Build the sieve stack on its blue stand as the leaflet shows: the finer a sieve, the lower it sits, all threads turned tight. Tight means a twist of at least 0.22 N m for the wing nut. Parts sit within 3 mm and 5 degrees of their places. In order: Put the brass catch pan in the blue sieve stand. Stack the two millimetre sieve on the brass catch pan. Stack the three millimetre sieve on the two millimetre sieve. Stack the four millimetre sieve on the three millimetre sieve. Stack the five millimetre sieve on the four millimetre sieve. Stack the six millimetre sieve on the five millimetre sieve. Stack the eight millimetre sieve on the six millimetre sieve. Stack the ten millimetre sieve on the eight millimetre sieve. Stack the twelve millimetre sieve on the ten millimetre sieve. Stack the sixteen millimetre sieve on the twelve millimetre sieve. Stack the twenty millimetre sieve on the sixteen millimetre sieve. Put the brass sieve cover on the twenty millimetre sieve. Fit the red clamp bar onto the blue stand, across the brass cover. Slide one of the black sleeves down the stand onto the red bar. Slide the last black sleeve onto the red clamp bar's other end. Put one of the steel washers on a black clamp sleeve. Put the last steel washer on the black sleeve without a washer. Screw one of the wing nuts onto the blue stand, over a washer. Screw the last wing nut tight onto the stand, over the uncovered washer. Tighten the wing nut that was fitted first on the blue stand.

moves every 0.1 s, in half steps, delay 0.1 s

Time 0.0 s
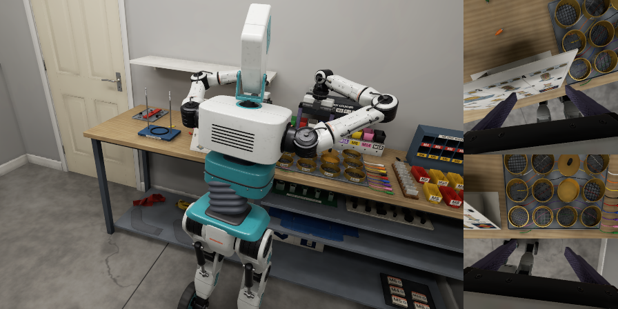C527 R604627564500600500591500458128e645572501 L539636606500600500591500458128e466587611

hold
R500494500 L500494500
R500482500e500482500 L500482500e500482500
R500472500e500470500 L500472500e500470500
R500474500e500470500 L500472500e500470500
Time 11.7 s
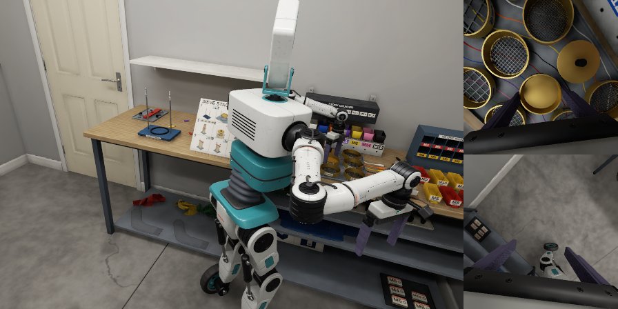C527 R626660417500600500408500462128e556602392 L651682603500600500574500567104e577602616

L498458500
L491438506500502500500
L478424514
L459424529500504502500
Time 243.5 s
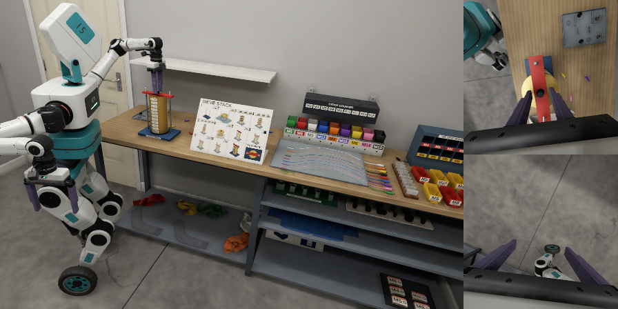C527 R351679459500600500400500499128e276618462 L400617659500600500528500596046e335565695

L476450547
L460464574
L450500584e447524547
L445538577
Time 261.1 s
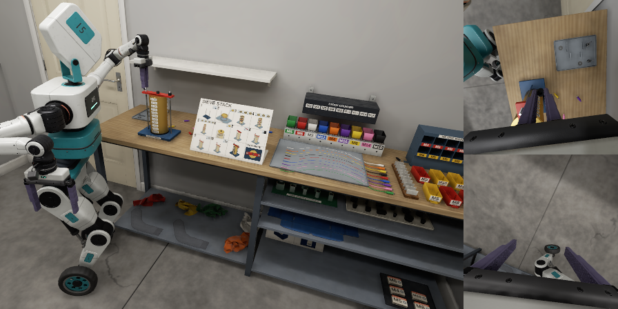C527 R351679459500600500400500499128e276618462 L376616679500600500527500596017e319583714

L509476434
L503496450
L500502474
hold
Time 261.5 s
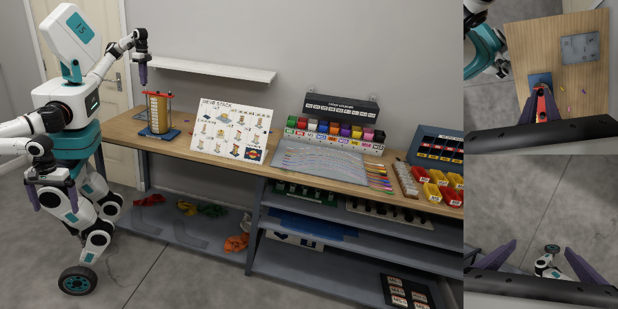C527 R351679459500600500400500499128e276618462 L378609666500600500528500596017e324574707

hold
L509500499
L517502496
L517502496
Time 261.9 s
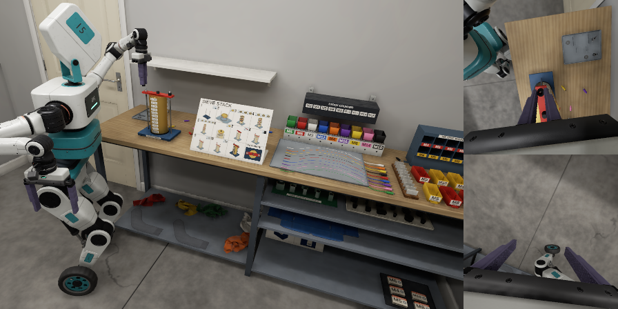C527 R351679459500600500400500499128e276618462 L378609665500600500528500596017e325574707

L511502498
L506504498
L502508499
L500510500
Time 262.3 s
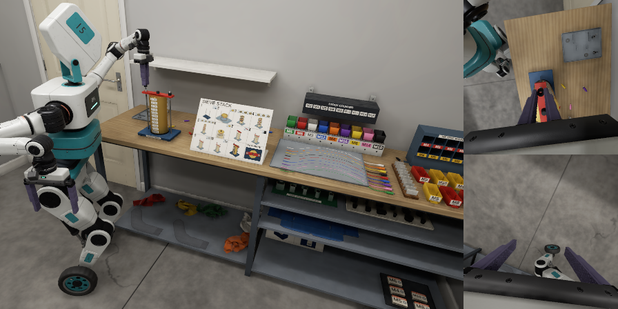C527 R351679459500600500400500499128e276618462 L381610664500600500528500596017e327573706

L498510501
L500508500
L500504500
hold
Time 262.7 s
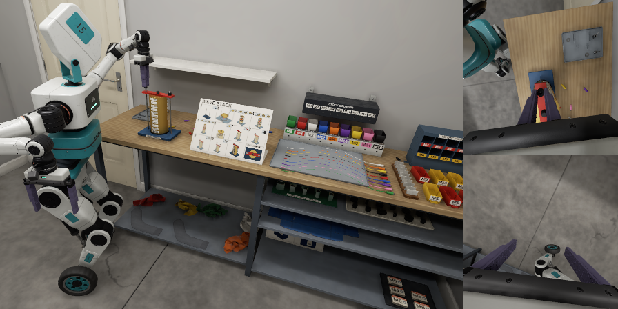C527 R351679459500600500400500499128e276618462 L381612664500600500528500596017e327574707

hold
L500512500
L500524500
L500524500
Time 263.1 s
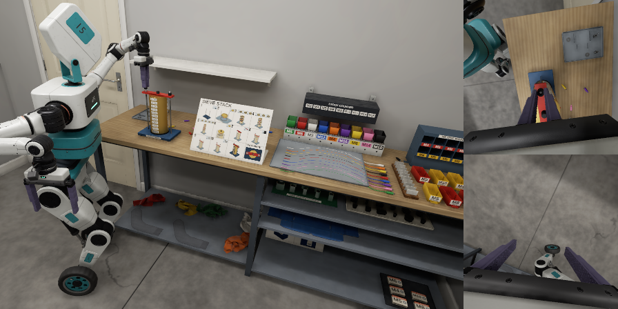C527 R351679459500600500400500499128e276618462 L381615664500600500528500596017e327575708

L500514500500500500515
L500506500
hold
hold
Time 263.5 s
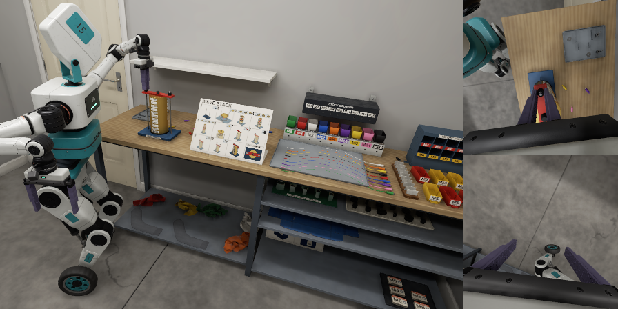C527 R351679459500600500400500499128e276618462 L381617664500600500528500596025e326576708

hold
hold
L500496500
L500480500e497486492
L499460506
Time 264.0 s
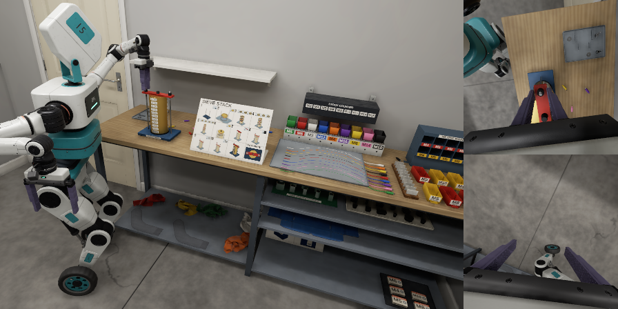C527 R351679459500600500400500499128e276618462 L381616664500600500528500596032e327576708

L492450534
L484456563500502500500e469498508
L478490572500508500500e454510518
L476526569500514500500e454528528
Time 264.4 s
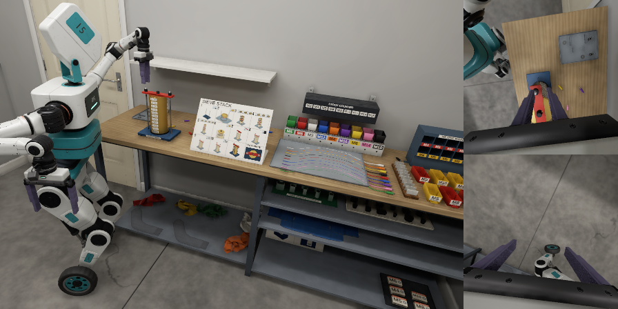C527 R351679459500600500400500499128e276618462 L379607673500600499529501596032e320575709

L476560561503524501500e460552538
L476580554502532499500e464568540
L473594546500534500500
L473598542500532500500
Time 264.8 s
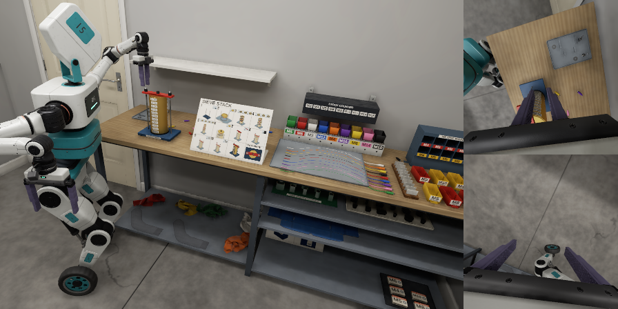C527 R351679459500600500400500499128e276618462 L373621686500600500547500588032e312589718

L470600539501530502500
L467600534501530502500
L465600530500530500500
L464600529500528500500
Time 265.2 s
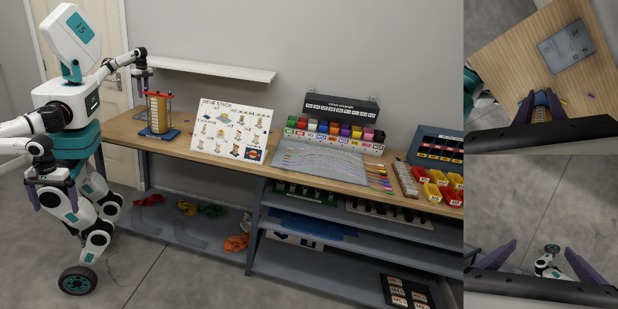C527 R351679459500600500400500499128e276618462 L366643694500600500566500575032e302609722

L463600531500528500500
L463596534500530500500e438574490
L460588545500530500500e431554483
L460578560501532502500e432534480
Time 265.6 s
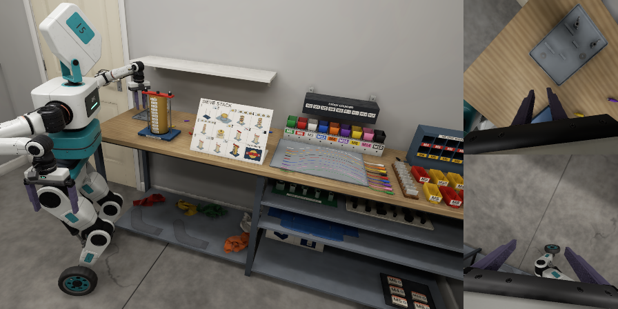C527 R351679459500600500400500499128e276618462 L359662700500600499580500561032e293622721

L464562572500532500500e434514479
L468544579502528499500e445504481
L475526571502522499500e470506487
L483514554501518502500e484504494
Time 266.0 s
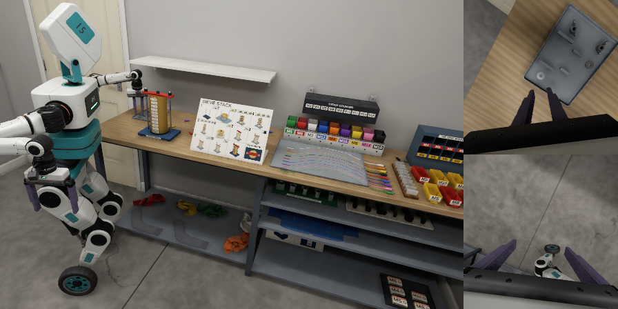C527 R351679459500600500400500499128e276618462 L351676715500600499591500541032e278627717

L493506529
L498502508
L501498502502502499500
hold
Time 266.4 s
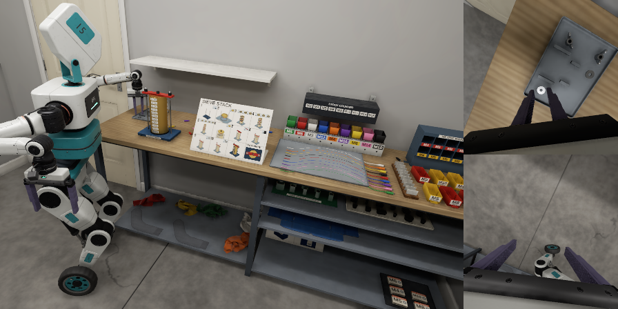C527 R351679459500600500400500499128e276619462 L349678723500600500594500534032e276627716

hold
hold
hold
L502514499
L502526496
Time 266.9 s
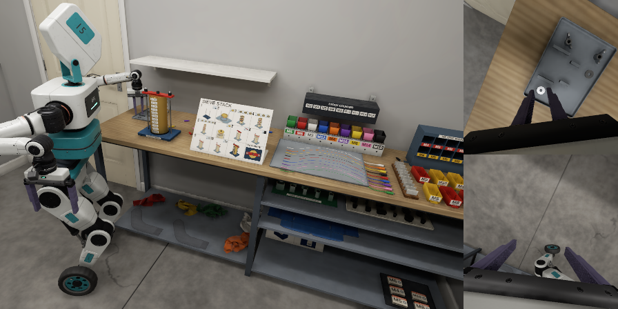C527 R351679459500600500400500499128e276619462 L349678723500600500594500533032e276627716

L501528497
L500524500
L500514500
hold
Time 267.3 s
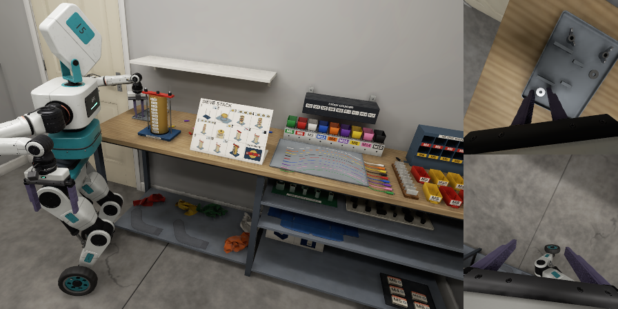C527 R351679459500600500400500499128e276619462 L349684722500600500594500533032e275627716

hold
L500500500500500500480
hold
hold
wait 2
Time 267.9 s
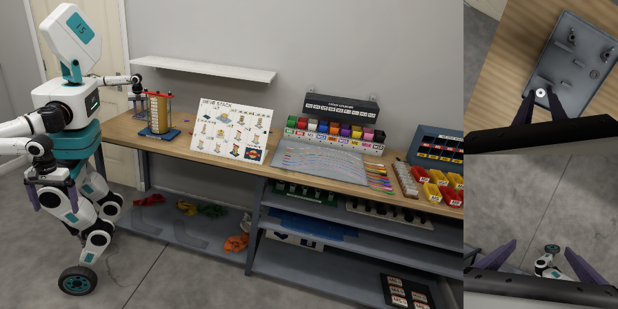C527 R351679459500600500400500499128e276619462 L349684722500600500594500533029e275627716

hold
L500498500
L500486500
L500476500
L500480500
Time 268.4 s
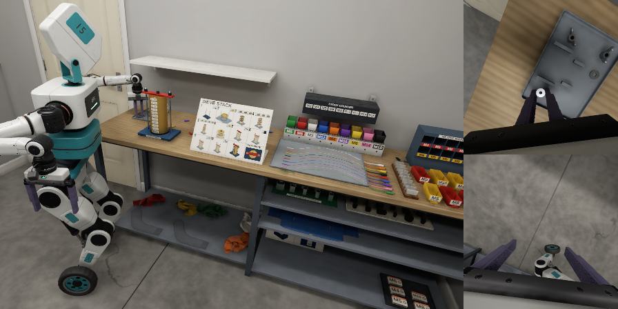C527 R351679459500600500400500499128e276619462 L349683722500600500594500533023e275627716

hold
hold
hold
L503492479500492500500e506504501
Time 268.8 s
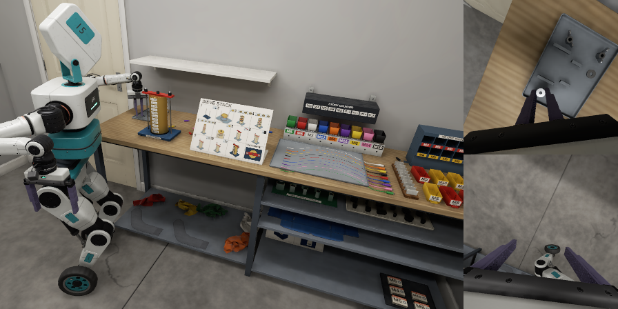C527 R351679459500600500400500499128e276619462 L349680722500600500594500533023e276627716

L507480457500486500500e509504503
L515466435500478500500e520498508
L518454419498472501500
L523444415498468501500
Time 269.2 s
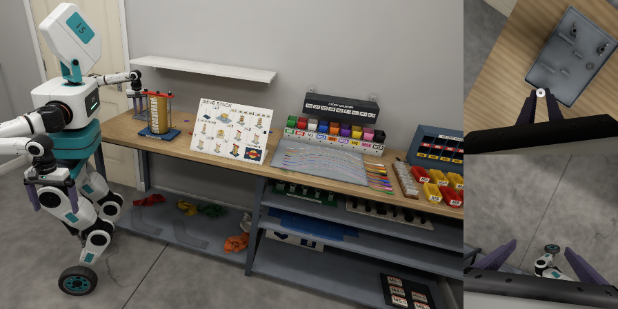C527 R351679459500600500400500499128e276618462 L352673709500600501588500548023e280626718

L526438420498466501500
L531430427497466499500
L535422436499468498500
L538416449500470500500
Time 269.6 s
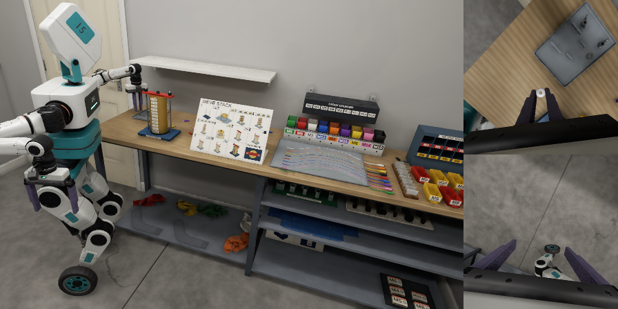C527 R351679459500600500400500499128e276618462 L358661695500600500575500566023e290620721

L540412459498470501500
L543408471498472501500
L546406482500472500500e565434490
L550406489500472500500e549422484
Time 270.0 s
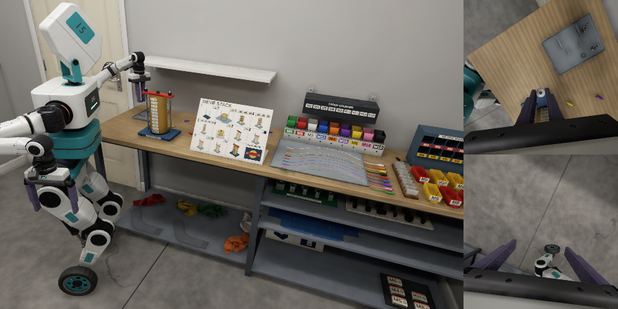C527 R351679459500600500400500499128e276618462 L367641687499600500560500580023e307608722

L552406492501470497500e541414475
L554410491502468499500e541414468
L558416486500468500500e541416461
L567422478500474500500
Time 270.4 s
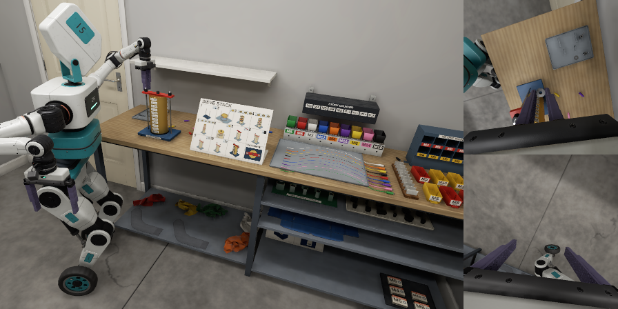C527 R351679459500600500400500499128e276618462 L378620684499600500539500592023e318589717

L574432470502480499500
L579452460502482499500e555432438
L584468449501484497500e554440433
L582486439501486497500e561460436
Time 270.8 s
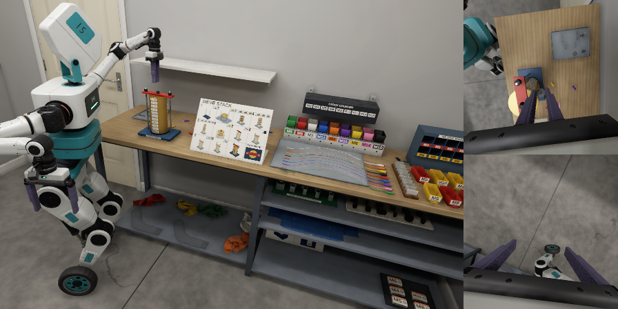C527 R351679459500600500400500499128e276618462 L394607677499600500524500597023e331573705

L577504432501488497500e564478441
L568516429499502498500e558490447
L555522430499514498500e551498454
L540524440499516498500e537502466
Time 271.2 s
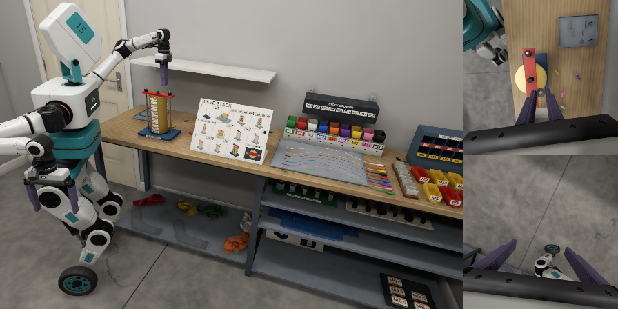C527 R351679459500600500400500499128e276618462 L410608662499600500521500598023e344567691

L525520455499512498500
L513512477
hold
L500500500
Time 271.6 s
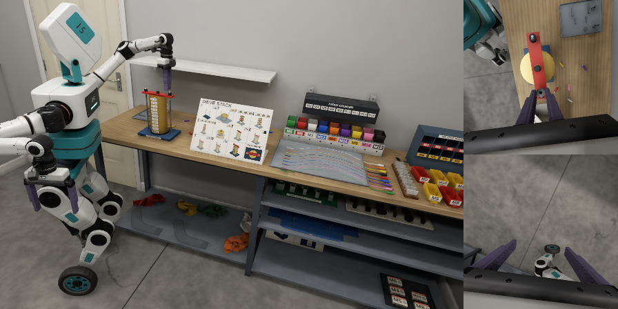C527 R351679459500600500400500499128e276618462 L415612654500600500528500596023e351567685

hold
hold
hold
L509500496
L518500495
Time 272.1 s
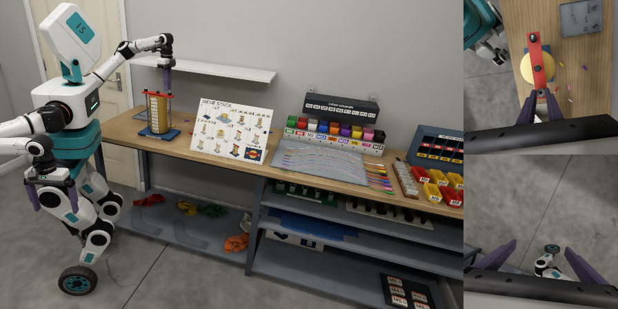C527 R351679459500600500400500499128e276618462 L415612654500600500528500596023e351567685

L518502495
L512502497
L506504498
L502506499
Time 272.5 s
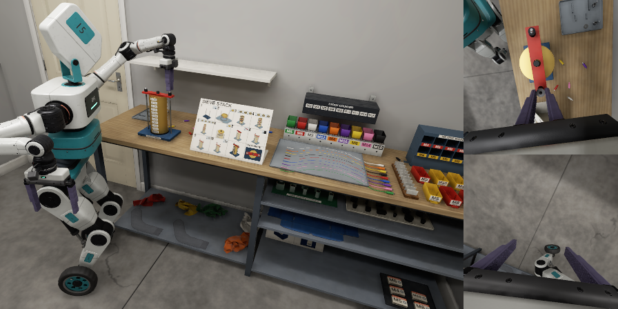C527 R351679459500600500400500499128e276618462 L418612653500600500528500596023e353568683

L500510500
L500512500
L500508500
hold
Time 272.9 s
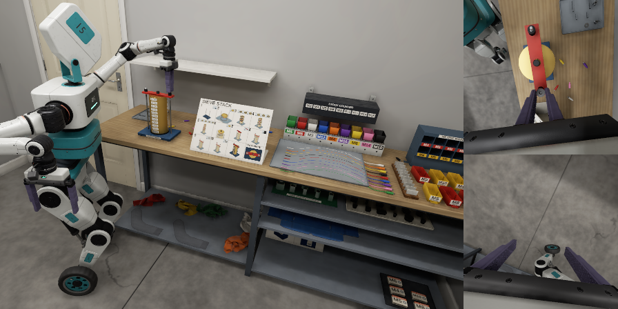C527 R351679459500600500400500499128e276618462 L419614653500600500528500596023e353569683

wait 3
L500504500
L500508500500500500511
hold
hold
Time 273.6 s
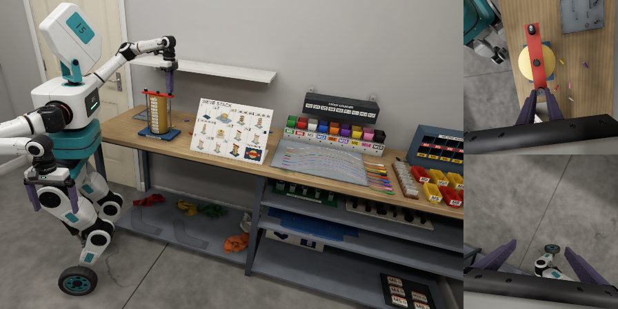C527 R351679459500600500400500499128e276618462 L419615653500600500528500596023e353569684

L500500500
hold
hold
L498498501
L497482502
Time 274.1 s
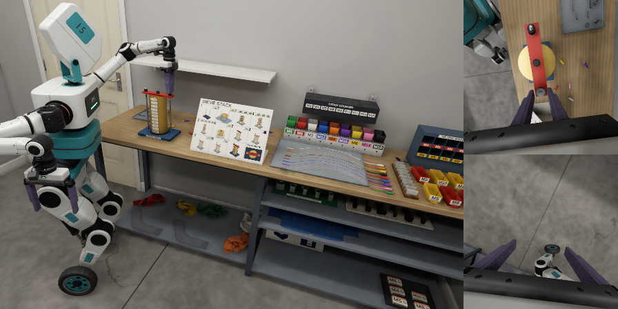C527 R351679459500600500400500499128e276618462 L419615653500600500528500596034e353569684

L492462510
L473454532
L451456556
L436462571e440490547
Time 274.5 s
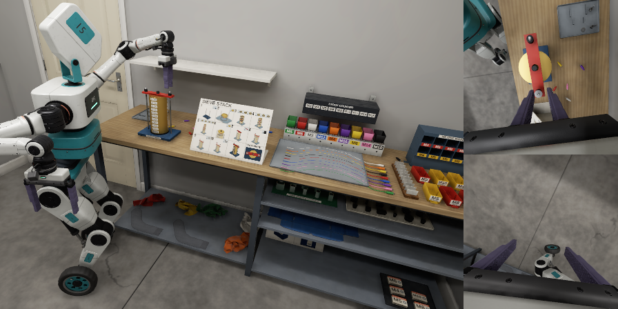C527 R351679459500600500400500499128e276618462 L414608658500600500528500596034e351567684

L431472574e430486546
L428498572e427502556
L426530566e427526567
L430558558e433544569
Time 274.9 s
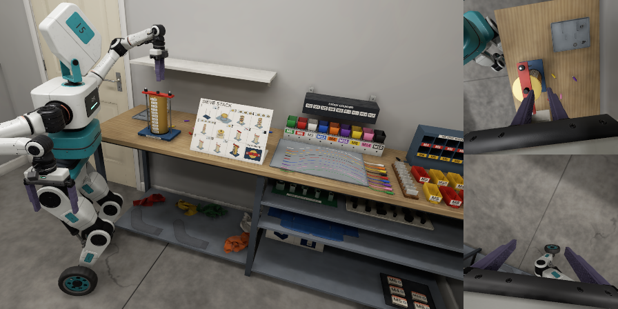C527 R351679459500600500400500499128e276618462 L397606675501600500528500596034e332568700

L438574548e440556566
L443582540e449566560
L447588535501502502500
L451592530
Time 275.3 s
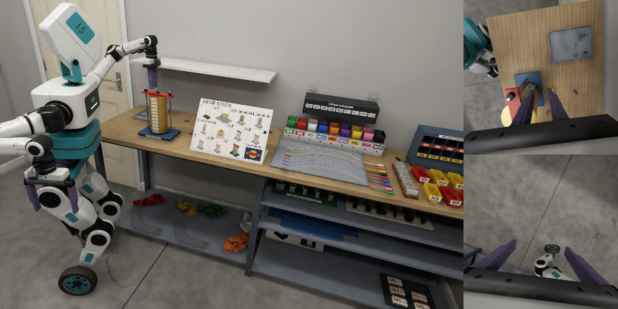C527 R351679459500600500400500499128e276618462 L386621683500600500528500596034e322578711

L453592526
L452596522
L456598517500496500500
L460600512500494500500
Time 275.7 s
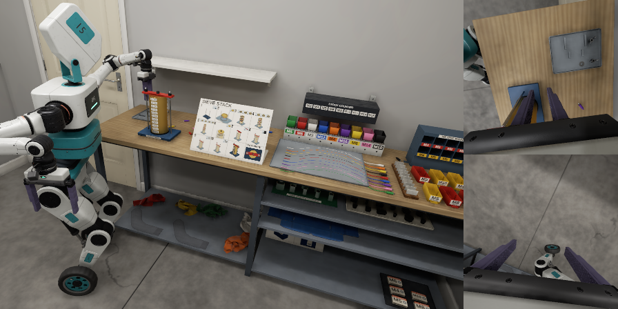C527 R351679459500600500400500499128e276618462 L375642689500600500528500596034e312595720

L465602509498492501500
L476600514498490501500
L488594529500490500500
L501574557501492502500
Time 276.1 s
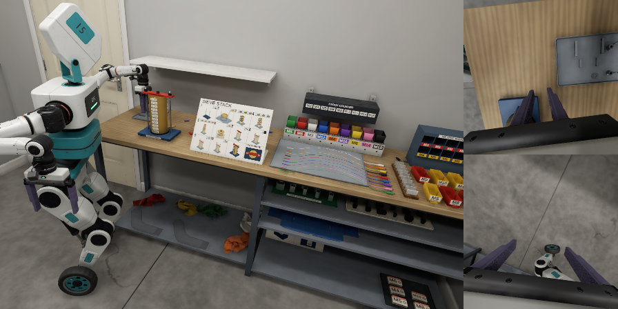C527 R351679459500600500400500499128e276618462 L369664692500600500522500598034e303611723

L514552582500494500500
L520534592502496499500
L523524593
L526516593
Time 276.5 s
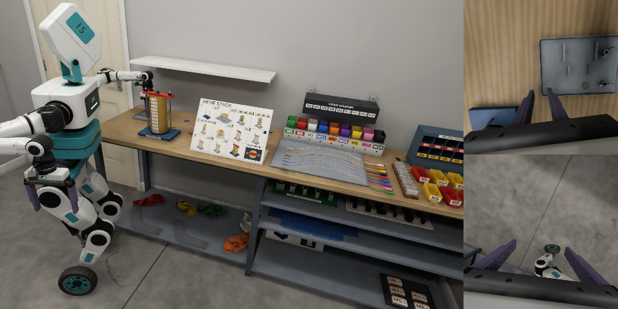C527 R351679459500600500400500499128e276618462 L372676712500600500518500598034e299617722

L527510595
L527506595
L527504592
L523502578
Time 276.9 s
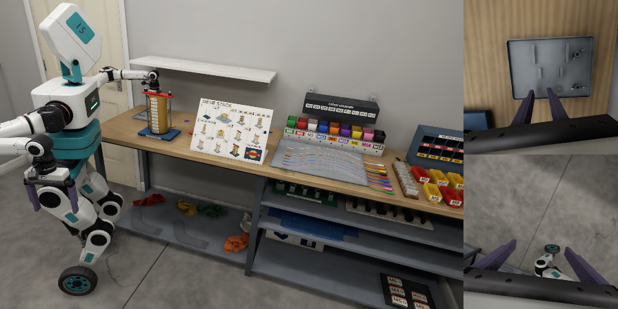C527 R351679459500600500400500499128e276618462 L377678730500600500518500598034e302614723

L520500559
L513498534
hold
hold
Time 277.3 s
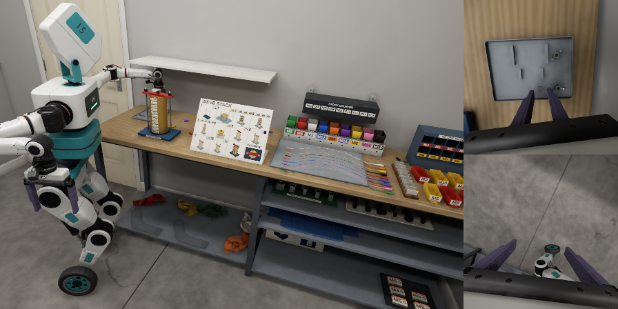C527 R351679459500600500400500499128e276618462 L380678741500600500518500598034e307611723

L502498499500500500500
hold
hold
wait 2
L499514498500496500500
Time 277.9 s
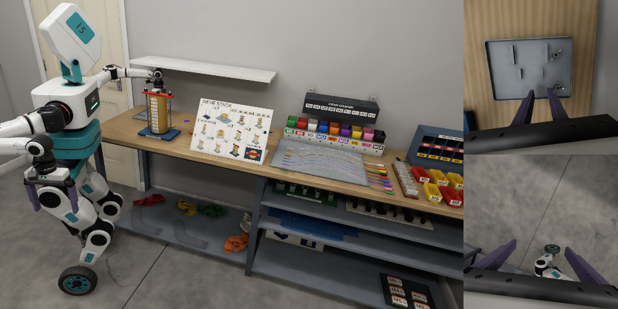C527 R351679459500600500400500499128e276618462 L380678741500600500518500598034e308611723

L501528497500492500500
L500532500
L500524500500498500500
L500512500
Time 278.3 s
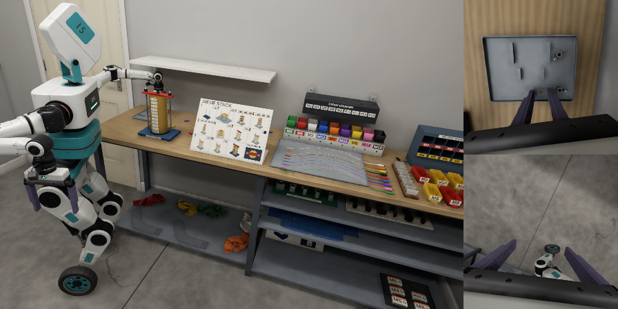C527 R351679459500600500400500499128e276618462 L380683740500600500515500599034e308611723

hold
hold
L500500500500500500478
hold
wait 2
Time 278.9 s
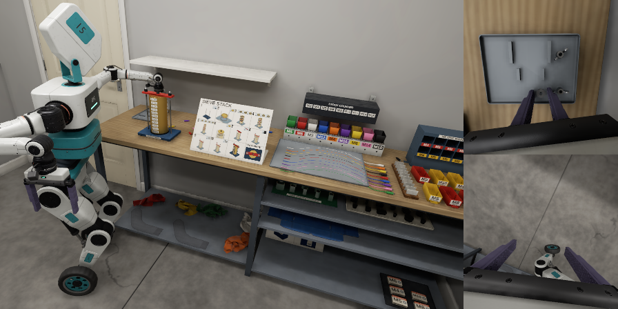C527 R351679459500600500400500499128e276618462 L380684740500600500514500599034e308611723

hold
hold
L500498500
L502486499
L502474499
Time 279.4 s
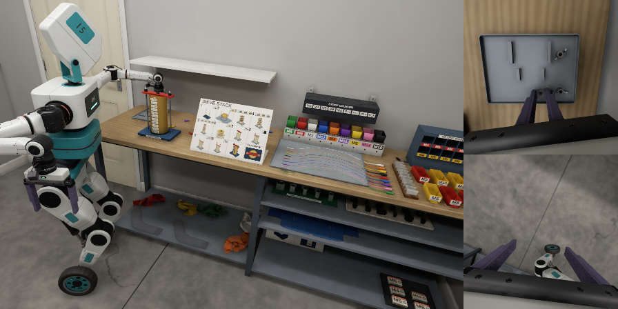C527 R351679459500600500400500499128e276618462 L380684740500600500514500599022e308611723

L500470500
L498472501
L500482500
L500494500
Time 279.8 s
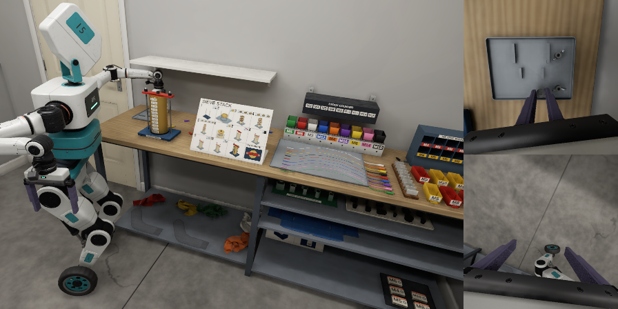C527 R351679459500600500400500499128e276618462 L380678740500600500514500599022e308611723

hold
hold
hold
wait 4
L511500481500502500500
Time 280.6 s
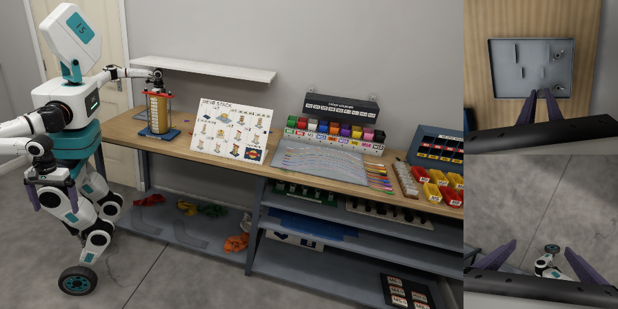C527 R351679459500600500400500499128e276618462 L380677740500600500514500599022e308611723

L523500458500504500500
L531498434500506500500
L529496414499506498500
L516498401
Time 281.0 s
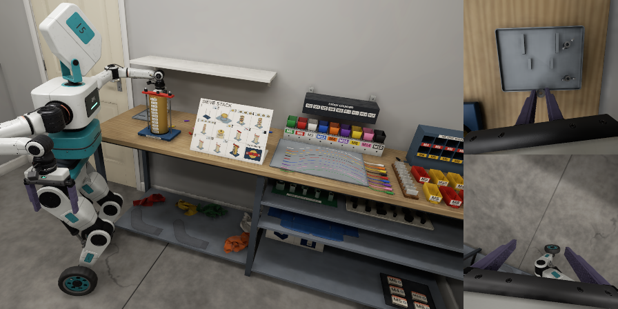C527 R351679459500600500400500499128e276618462 L386677727500600500518500598022e311609722

L500500395
L482496397
L469486403
L461462416498502501500
